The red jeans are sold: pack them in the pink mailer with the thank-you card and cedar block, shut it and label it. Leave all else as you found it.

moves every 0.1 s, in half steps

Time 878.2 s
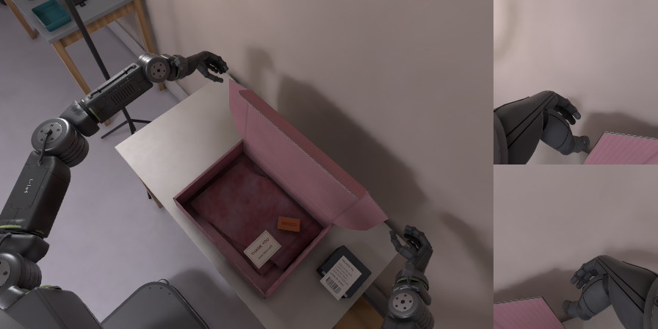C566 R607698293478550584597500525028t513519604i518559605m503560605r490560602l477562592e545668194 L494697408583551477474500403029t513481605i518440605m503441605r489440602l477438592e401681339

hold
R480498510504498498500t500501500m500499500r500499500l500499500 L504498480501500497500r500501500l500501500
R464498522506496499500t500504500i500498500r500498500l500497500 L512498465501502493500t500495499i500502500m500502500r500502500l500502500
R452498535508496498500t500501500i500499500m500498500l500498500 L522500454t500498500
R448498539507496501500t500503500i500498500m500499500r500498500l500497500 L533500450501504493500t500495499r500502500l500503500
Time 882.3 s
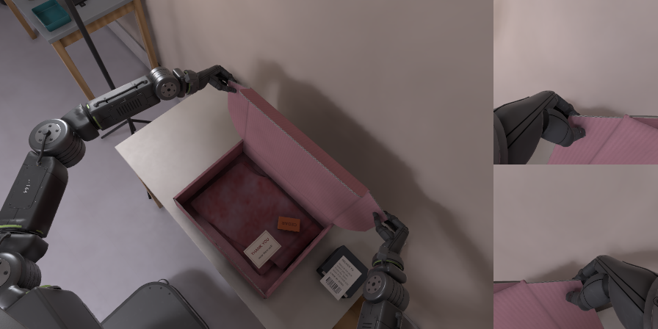C566 R595698304474544586595499530000t513532604i518542605m504545606r490549602l476545592e545669196 L503697396585545474470501404000t512468604i518458604m503455605r489452602l478451591e399682339

Re504548498
Re500554500 Le506504499
Re498558501 Le507494501
Re496564504
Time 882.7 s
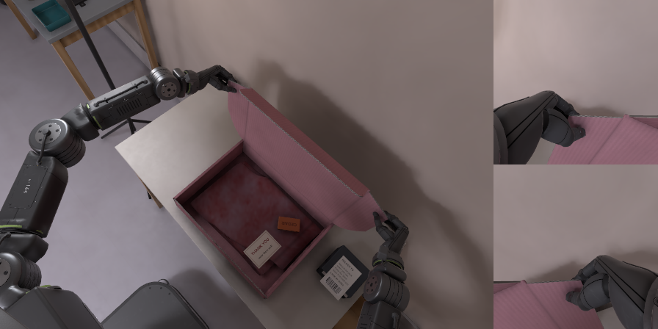C566 R595698304474544586596499530000t513532604i518542605m504545606r490549602l476545592e545677195 L503697396585545474471501404000t513468604i519458604m503455605r489452602l478450591e399682339

Re494564510
Re491564513
Rt503522490m500493496r500496498l503498499e489562519
Re485566523
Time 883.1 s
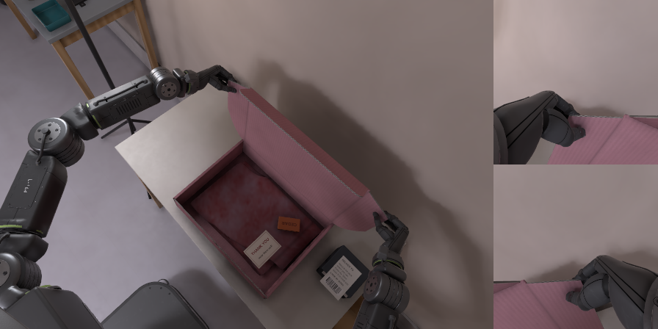C566 R595698304474545586596499530000t513532604i518542605m504545606r489549602l476545591e544688196 L503697396585545474471501404000t513468604i519458604m503455605r489452602l478450591e399681339

Re481566529 Ll501500500
R498498496e477566536
R491500491504508500500e479560517 L495498489501492497500
R481502485507518501500 L488500479502482495500e467482501
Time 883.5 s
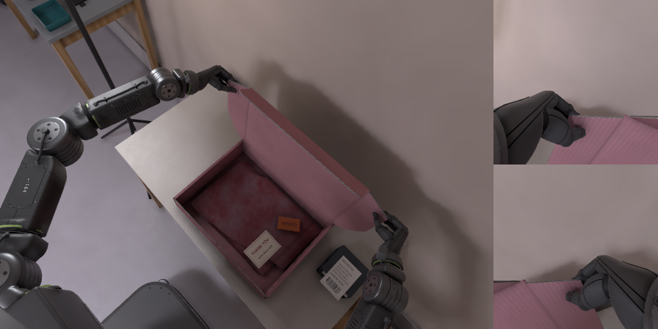C566 R595698304476544586596498528000t513532604i518542605m503545605r489549602l476545591e541699199 L503698396586545476473501404000t513468604i519458604m503455605r489451602l477450592e398681339

R471502478511526499500l503499500 L481504467502476490500e453488501
R462504477515530499500 L480506454500472487500e453522499
R456506479520532499500 L481508449500468482500e455568491
R448508481522536500500 L484508445501464479500
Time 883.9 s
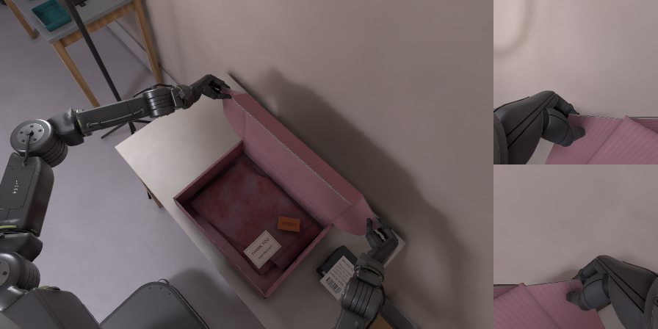C566 R591698299490539591599496513000t513532604i518542605m503545606r489550602l476546592e538707193 L499698391591540489487503401000t513467604i519458604m503455605r489450602l477449592e389682339

R442508486525538501500 L488506444504460476500t503479491r501503499l501500500
R436510492529540499500i498490495m500493496r501497499l501499499 L490506440505458473500
R432510498532540497500 L495508436506458471500
R431512501534540497500 L495508436505458469500
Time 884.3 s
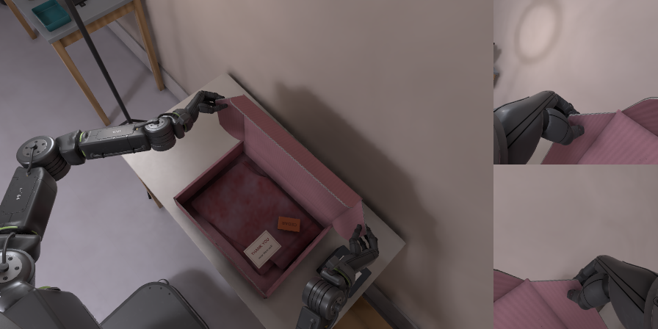C566 R582699295517526595599493485000t513536603i517546606m503547606r490550602l476545590e530721193 L496699381595527515514507401000t513464603i519454605m503454606r490452602l477449592e385697336

R430514503534538497500 L499508434506460471500e533592468
R432514507531538496500t502517492i500486494l501503501 L499510436506460472500i497514494r500501500l500501500e547600459
R432516507529536495500 L499514436507462474500e554602451
R434520501526534494500 L496518437507464479500e551598446
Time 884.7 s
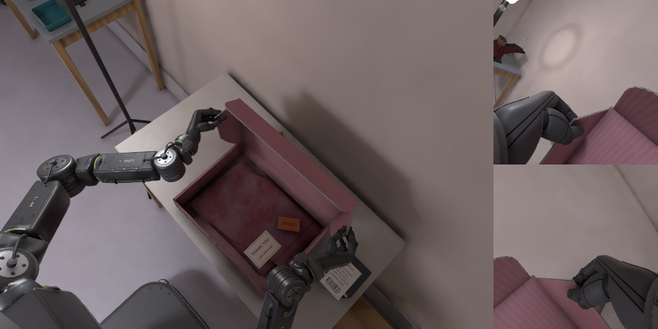C566 R572701295539512591592494461000t514537603i518547606m502547606r490548602l477541588e515735201 L495700372592511538537507407000t512465603i514454605m503454605r490453601l477450592e391712330

R433524495522528491500i499485494l499507503e424544526 L490526438507468483500e541590442
R434530488515522490500e442534504 L481532438507474488500e525584438
R434536479509516491500e453530481 L470540439508480494500e507580432
R436546469504510489500i499483492l498508503 L463548438507486501500t502482491i503516493m501507497r500501500l500501500e486578427
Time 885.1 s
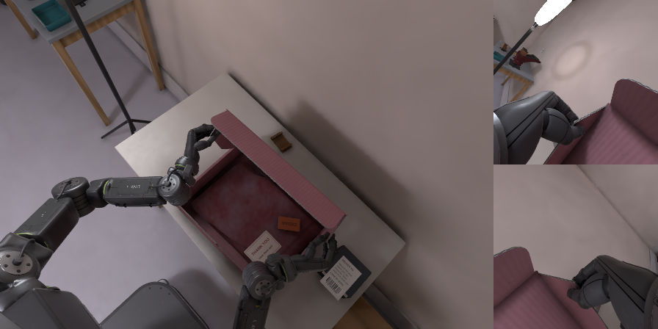C566 R563705291551504586586493449000t514537603i517548606m502547606r490548601l476545590e504742203 L492704364586503550550508414000t512465604i514454605m503454605r490453601l477450592e395726320

R438554461497504490500i499483493l501503501e447534451 L454558438505492506500e468574422
R440562456494500492500e445532438 L450566440505496511500e455568417
R444570454489498492500 L449572443506498513500i502515494r500501500e446562413
R447574457488498493500 L451578446507498514500e446556409
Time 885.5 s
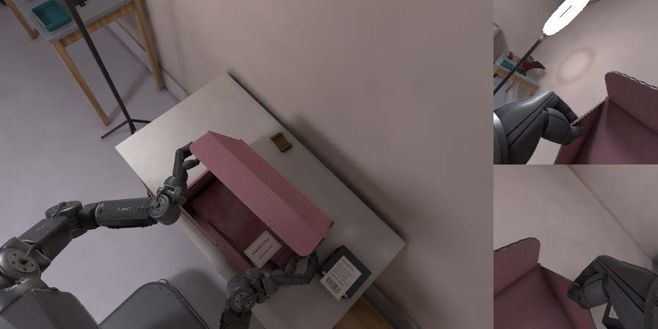C566 R553715282555504584583486446000t513537603i514547606m502547606r490547601l477548591e495747193 L482714353584504554553515416000t513465603i514454605m504455605r490454601l477451592e388738307

R451580460488500493500 L454584451508498516500e449550405
R453582463488500493500 L455588455508496516500t500482492r500501500l500501500
R456584466488502493500t500517492m501493497 L460590460507496514500
R461582470489502492500 L464588464506494513500i503516493m500505498
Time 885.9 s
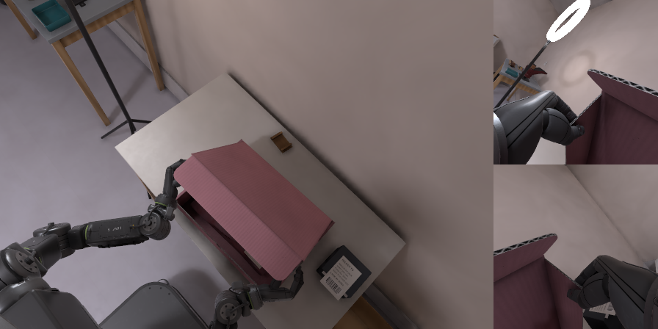C566 R546727275556507582582479446000t513537603i514547606m502546606r490547601l477548591e488750182 L475726346583507555553523418000t513465603i514454605m504455605r490455601l477452592e379744294

R466574477491502491500 L470580470505496511500
R471564481492502493500t500510495i503489496m501496498 L474570475505496511500t499489496i503512496m500503499
R474552484t500502500i501498500m500499500 L479558479504496509500t500498500i500502500m500501500
R479540488496500497500t500499500i499500500m500501500r500501500l500501500 L483546484504496507500t500501500i499499500m500499500r500499500l500499500
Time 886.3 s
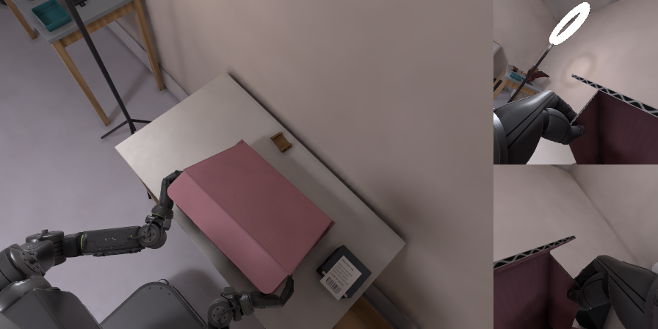C566 R542740270559508580579472445000t513535604i515549607m503546606r490547601l477548591e483750176 L470738341581509558554529421000t513466604i515452606m504455606r490455601l477452592e374745288

Rt500499500i499501500m499502500r500502500l500502500 Lm500498499r500498500l500498500
Rt500498499i499501499m500502499r500503500l500503500 Lt500502499i499499499m500498499r500497500l500497500
R496502500t500497500i499501499m500502499r500503500l500503500 Lt500503500i499499499m500498499r500497500l500497500
Rt500492501i500507499m500507499r500508500l500507500 L497504499t500508500i500494499m500493500r500492500l500493500
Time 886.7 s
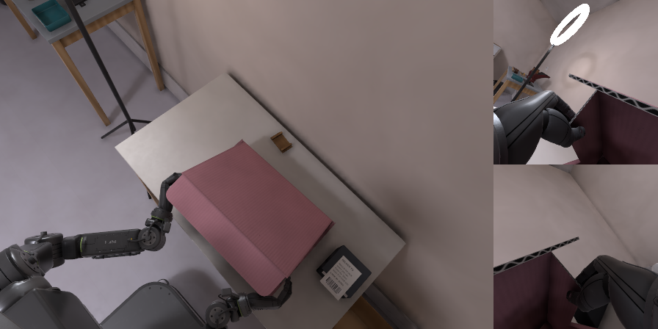C566 R540742270559508580579472445005t513533603i513552606m502550605r490551601l477551591e482750175 L469741341581509559554530421005t513468604i513449606m504451605r490452601l477448592e374745287

Rt500491501i501507498m500508499r500508501l500507500 Lt499509501i501494499m500493500r500492501l500493500
Rt499492501i503504499m500506500r500505501 Li503495500m500494500
Ri503500500r500500501 Li502498500r500497500
R496498497499496503500t500496500i503500500m501501500r499500500l500503500 L496500497497504499500t500504500i501498500m500498500r500497500l500498500
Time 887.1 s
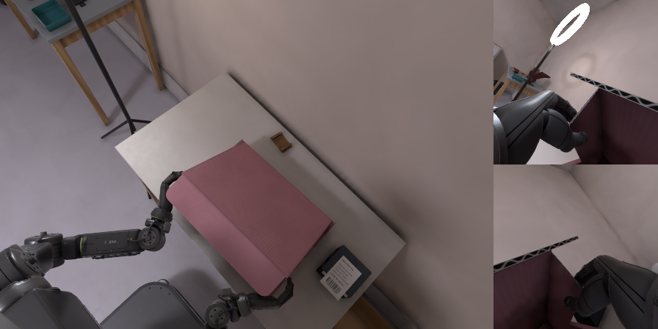C566 R540742270558508581579472446020t513524604i516557605m502556605r490556602l477557591e482750175 L469741341580510559554530421019t512476604i516444605m503445605r490445602l477442592e373745287

R493500490501488511500t500497500i502500500m501501500 L490502494490512498500i502499500m500498500
R488502484503480519500t500496500i501502500m501502500r500503500l500503500e514488455 L483504488480520496500t500504500i502497500m500497500r500497500l500497500
R485504478504476522500 L479502484476524496500
R484504477505472524500t500496500i500503500m500503500r500503500l500503500 L478504482473526495500t500503500i501497500m500497500r500497500l500497500
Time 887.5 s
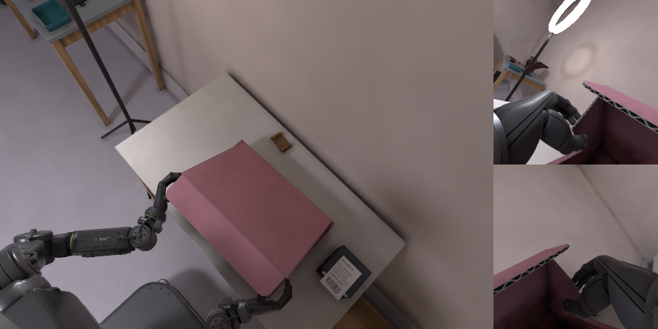C566 R538742268550512586586479453025t512521604i517558605m504558605r490559602l477560591e484748169 L467742339586513550547522414025t512479604i518442605m503442605r490442602l477440592e368743288

R484504477505472524500 L479502484475528495500i500498500e443468510
R485504478504472527500t500497500i500503500m500503500r500503500l500503500 L479504484475528495500t500503500i500497500m500497500r500497500l500497500e445472501
R485504478504472527500e508476445 L479504484475528495500i500498500l500498500e446474491
R486502480504476522500e498482454 L480502483478524495500e456478488
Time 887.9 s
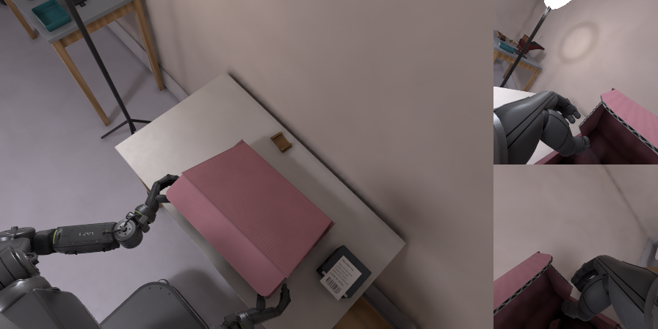C566 R535744265531516594595496469031t512518604i517561605m503561605r490562602l477563591e487745159 L464743336593517531531505405031t512482604i518438605m503438605r490438602l477436592e358738289

R488502486503484514500 L488500488486516498500
hold
R499500498
hold
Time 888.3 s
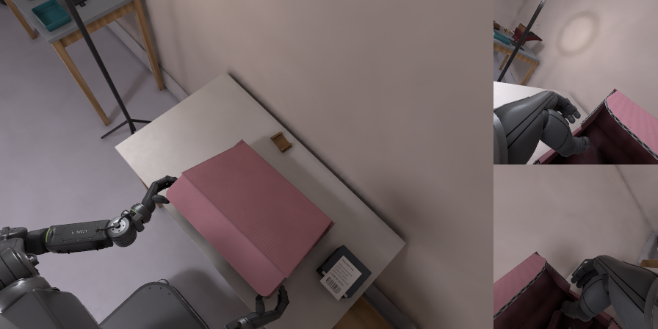C566 R534744264526517595597501474032t512517604i517561605m503562605r490562602l477564591e486743155 L463743335595518526526501403032t512483604i518438605m503438605r490438602l477436592e354736288

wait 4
L500500500
hold
L500500500
hold
hold
R498504492496488488500e489494483 L484486521504510509500t500503500i500497500m500497500r500497500l500497500e478476518
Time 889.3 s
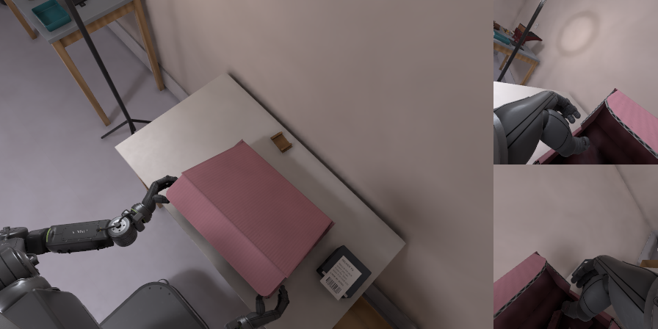C566 R534744264526517595597501474032t512517604i517561605m503562605r490562602l477564591e486743156 L463743335595518526526501403032t512483604i518438605m503438605r490438602l477436592e355736288

R496508484491476478500e478490469 L470474544510520520500e457450539
R496514478489468470500e468488462 L463460552518528527500t500505500i500495500m500495500r500495500l500495500e446428553
R494514479489464468500e462490468 L467454545522530527500t501503500i500498500m500498500r500497500l500498500e448422557
R496514478489464468500e455494477 L474450533523530524500t501505500i500496500m500496500r500496500l500496500e456422551
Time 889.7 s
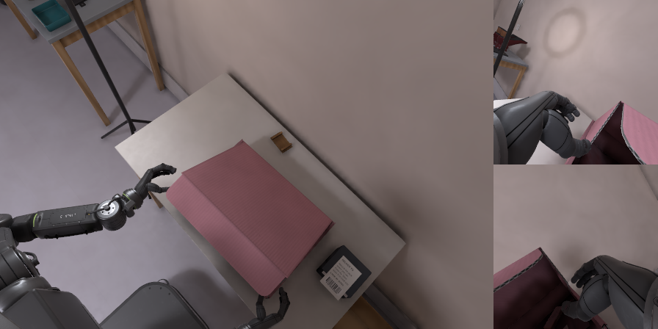C566 R533745262515519597598488487032t512517604i517561605m503562605r490562602l477564591e482741150 L459740341595527516515509401040t512487604i518434605m503434605r490434602l477432592e347726295

R497514477489464468500e450500489 L483448524527530522500t500502500i500498500m500498500r500498500l500498500e464426545
R497514477489466468500e450506498 L490446512528530520500t500504500i500496500m500496500r500496500l500496500
R496516478488466466500e455508504 L496446502531530518500t500502500i500498500m500498500r500498500l500498500
R491516482488468466500e461510512 L500444491532530515500t500504500i500496500m500496500r500496500l500497500
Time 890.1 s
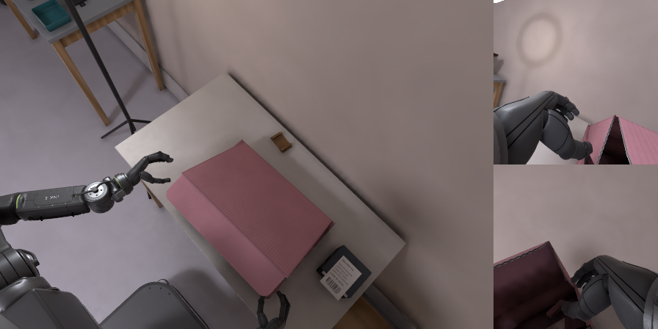C566 R532748258497525597594467512032t512517604i517562605m503562605r490562602l477564591e474742149 L456730345592539504492527404048t513491604i518430605m503430605r490430602l477428592e342713303

R488514486489468465500e467512519 L506444486534530514500t500502500i500498500m500498500r500498500
R485514492490472462500 L508444480533530513500t500504500i500497500m500497500r500496500l500497500
R480514496489474461500 L510444479533530513500t500502500r500498500
R475514503490478458500 L513448476533530513500t500504500i500497500m500497500r500497500l500498499
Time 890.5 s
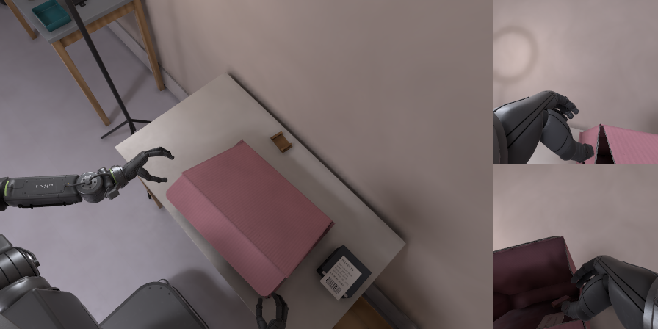C566 R530751256488532594583451527032t512517604i517562605m503562605r490562602l477564591e469744153 L456722342589545497476541412053t513494604i518428605m503428605r490427602l476425592e339702309

R470514508492480457500 L519454471534530514500t500502500
R467516514494482456500 L527460464535530512500t500503500i500497500m500497500r500497500l500498499
R465514515495482453500t500501500r500499500 L533466459535530512500l501500500
R462516519495484453500t500500501m500499500e492508520 L540472451535530512500t500502500i500498500m500498500r500498500l501500500
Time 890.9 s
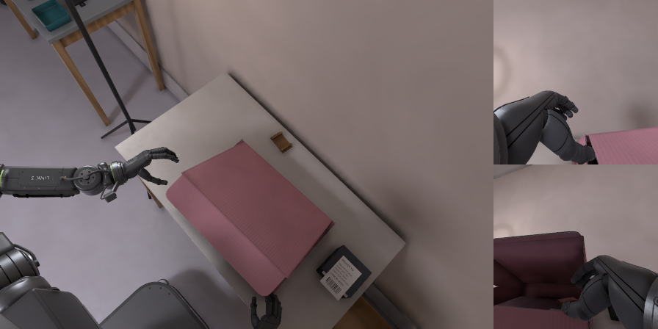C566 R524754258487541590562432540032t512517604i517562605m503562605r490562602l477564591e465746158 L460715337583554491456556430060t512497604i518424605m503424605r490424602l477423591e341693315

R462514519495484453500e497506513 L544478445537528511500t500502500i500498500m500498500r500498500l501500500
R462516519495484453500e499504512 L549484440537528511500t500502500l500499500
R463516516495484453500i500499500l500499500e499504512 L552488439537528511500t500502500i500498500m500498500r500498500l500498500
R462516519495484453500t500501499e508502503 L557492434537530511500l499497499
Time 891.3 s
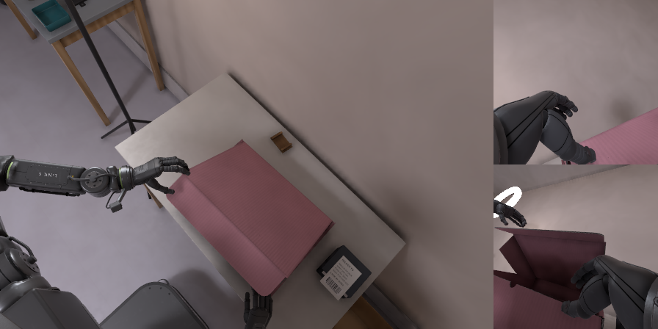C566 R518757262491547588537420547031t512517605i517561605m504561605r490561602l477564591e464747160 L468712327578562490442566452064t512499604i518422605m503422605r489422602l477422591e347690321

R461516521496486455500e513500500 L561494430534530510500t500502500i500498500m500498500r500498500l500497499
R461516526498486459500 L567498427534528510500
R462516532497488463500 L569500423534528510500l500498499
R463518538497490470500 L574506419534528510500
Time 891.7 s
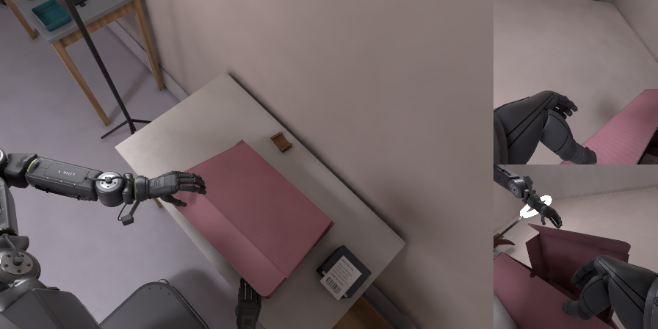C566 R512760266496551586512415551030t512518604i517561605m504561605r490561602l477563591e466747161 L479712316573568491432569476068t512501604i518420605m503421605r489420602l477420590e358695327

R467518545497492477500e512510523 L577510417534526510500
R468518552499494485500e519510524 L584516412533526508500
R473520554499496489500e526508525 L586518413530524507500
R478524546e524506526 L563514433521516503500
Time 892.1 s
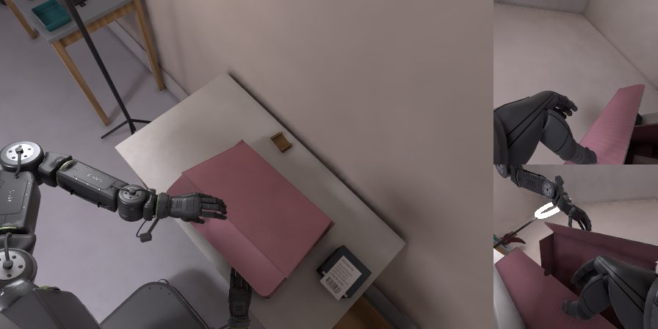C566 R507763274499552585501415552030t512518604i517561605m504561605r490561602l477563591e468749166 L490714304569572494427569497068t512501604i518420605m503420605r489420602l477421590e376700333

R486528536e515506526 L533508463512508501500
R490520521
R494510510
hold
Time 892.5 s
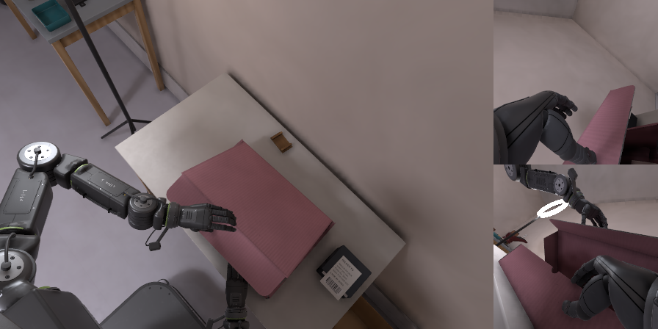C566 R505767280499552586499414552031t512518604i517561605m503563605r490561602l477563591e470750169 L496716298568574496427568506068t512501604i518420605m503420605r489420602l477421590e382701334

Rm500497500
Rm500496500
hold
Ri500498500m501495499
Ri500497500m501495499
Rm501494499 L500500500
hold
Ri500497500
Rm501494498
Rm501493498
Ri500496499
hold
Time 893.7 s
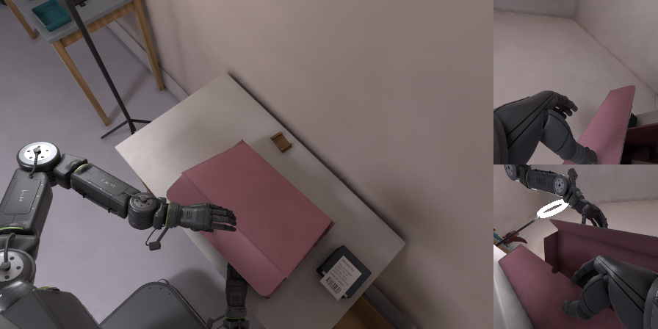C566 R505767280499552586499414552031t512518604i518561605m504562606r490561602l477563591e470750169 L496716298568574496427568505068t513501604i518420605m503420605r489420602l477421590e382701334

Rm500493498 L503510501
Rm500492498 L507528505
L510544511
L514552515
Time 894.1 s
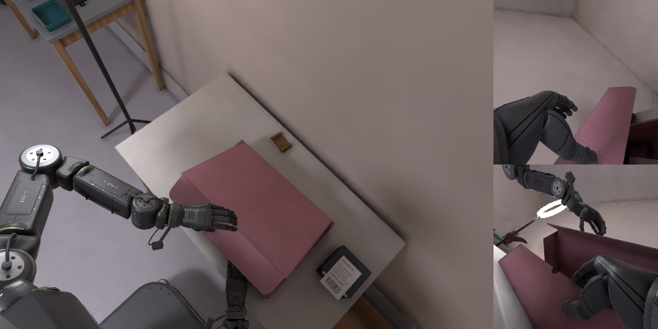C566 R505767280499552586499414552031t512518604i518561605m503562605r490561602l477563591e470750169 L497719299568574495427568505068t513501604i518420605m503420605r489420602l477421590e382703333

L517554516500500500500
Ri500496500m501492498 L517554516
L516556514t496499500
L513556513t495497501
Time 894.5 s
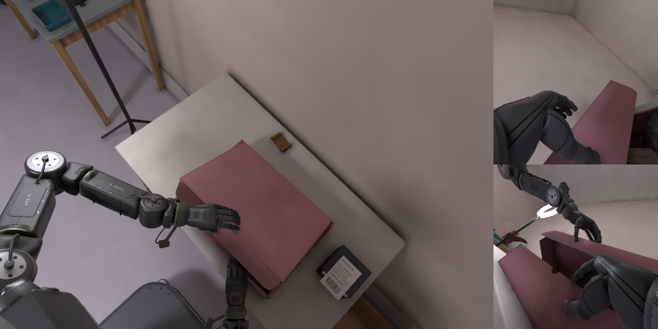C566 R505767280499552586499414552030t512518604i518561606m503562605r490561602l477563591e470750169 L500728302567574495426567505071t517504604i518420605m503420605r489420602l477421590e383708331

L510558511t494496501
L506558508t492495501
L504558504t491494501
L500560500t490493500
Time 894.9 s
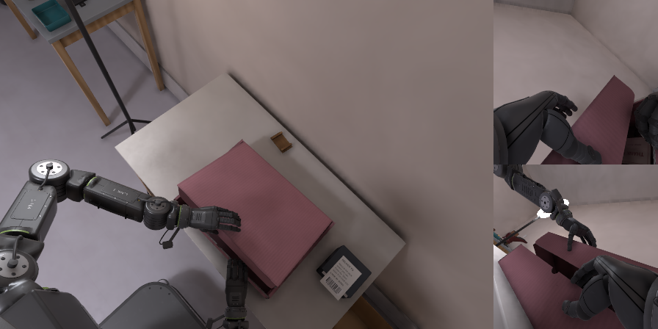C566 R505767280499552586499414552030t512518604i518561606m503561605r490561602l477563591e470750169 L500737302567574495426567505071t518504605i518420605m503420605r489420602l477421590e383714328

Ri500496499m501492497 L498562496t489493500
L496562497t488492500
L498562496t487492500
Rm501492498 L496562497
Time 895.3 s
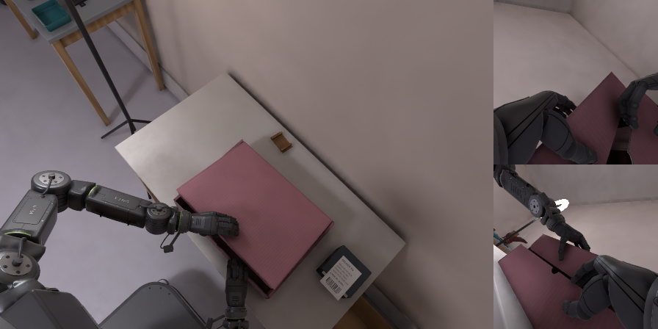C566 R505767280499552586499414552030t512518604i518560605m504561605r490561602l477562591e470750169 L499748301567574495426567505067t513500605i518420605m503420605r489420602l477421590e381721323

Ri500497499 L497552499t489495499
hold
L501516502
Lt492499499i499501500
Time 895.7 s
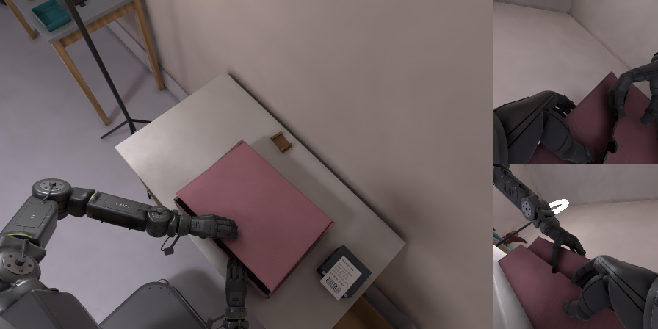C566 R505767280499552586499414552030t512518604i518561605m504561605r490561602l478562591e470750169 L499754301567574495426568505065t511497605i518419605m503420605r489420602l477420590e380726319

Rm500491498l499501501 Li499502500
Lt493500499
Ri499497500l499502501 L504500503501500502500t494502499i500501500m500499500r500499500l499498499
L501496502502500513500t494503500i500500501m500498500r500498500l499497499e515462535
Rl499503500 L496494500502498526500t495503500i500501501m500499500r500499500l500498499
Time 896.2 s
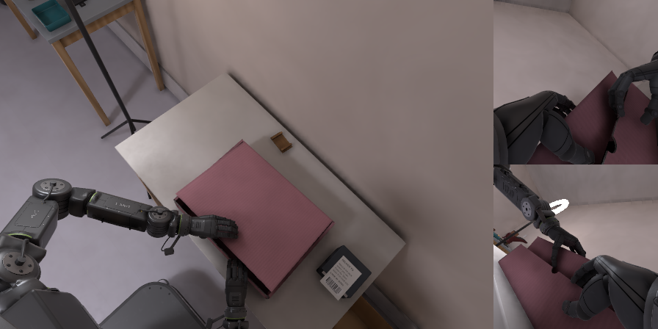C566 R505767280499551586499414551030t512518604i518561605m503561606r490561602l478561592e470750169 L499754301566575495425566505069t510500604i517418605m503419605r489419602l477420590e381725320

L490496498503494532500t496505499i500499501m500497500r500497500l500496498
L487500497503492532500t498504499i500498500m500497500r500497500
Ri499496500l497504500 L484502495502492530500t501505499i500498500m500496500r500496500l500497498
Rm500491497 L485504492501492529500t505503500l500498499
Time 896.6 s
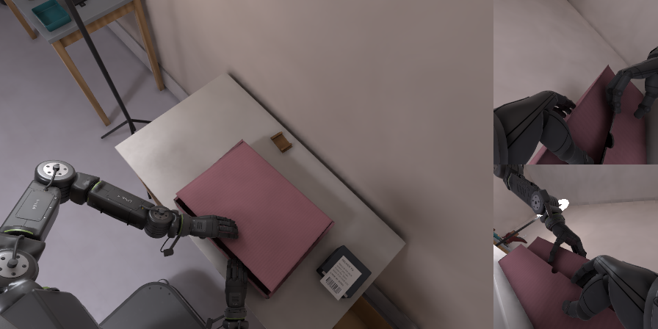C566 R504767280499551586499414551030t512518604i518561605m503561606r490561602l479561592e470750169 L497753300553585499415553503080t506506604i518412604m503414605r489416602l477416588e385714328

L485508492500490522500t506503500i500500501m500497500r500496500l500498499
R502504499l496506499 L486514489501490515500
R496498488 L490526489i500505501m501502501l500499499
R493490477498502501500m501490496l494507500 L494538492500496504500i500507502
